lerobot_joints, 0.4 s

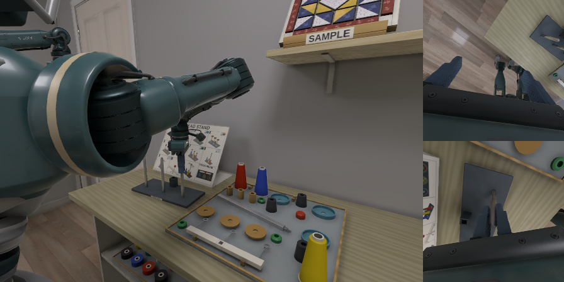R joints 107 32 -122 93 -76 67 136, 493 -164 937, 0 0 -100, -99 -15 0, 12. L joints 136 41 -118 72 -60 104 -154, 494 308 1231, 0 0 -100, 0 -100 0, 110. Torso joints 411. Base. Camera -224 -430 1217, 96 20 -22, 20 -98 -1
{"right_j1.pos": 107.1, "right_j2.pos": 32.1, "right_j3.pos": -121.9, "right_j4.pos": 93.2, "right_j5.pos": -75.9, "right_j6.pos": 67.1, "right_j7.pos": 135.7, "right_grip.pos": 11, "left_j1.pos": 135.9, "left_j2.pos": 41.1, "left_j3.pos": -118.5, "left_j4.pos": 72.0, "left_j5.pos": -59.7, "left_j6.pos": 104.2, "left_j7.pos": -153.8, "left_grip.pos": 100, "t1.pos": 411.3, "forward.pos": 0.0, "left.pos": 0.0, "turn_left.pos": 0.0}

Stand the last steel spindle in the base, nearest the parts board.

{"right_j1.pos": 109.2, "right_j2.pos": 31.4, "right_j3.pos": -125.1, "right_j4.pos": 93.5, "right_j5.pos": -73.3, "right_j6.pos": 64.4, "right_j7.pos": 168.1, "right_grip.pos": 24, "left_j1.pos": 135.9, "left_j2.pos": 41.0, "left_j3.pos": -118.5, "left_j4.pos": 71.8, "left_j5.pos": -59.7, "left_j6.pos": 104.3, "left_j7.pos": -153.9, "left_grip.pos": 100, "t1.pos": 410.3, "forward.pos": 0.0, "left.pos": 0.0, "turn_left.pos": 0.0}
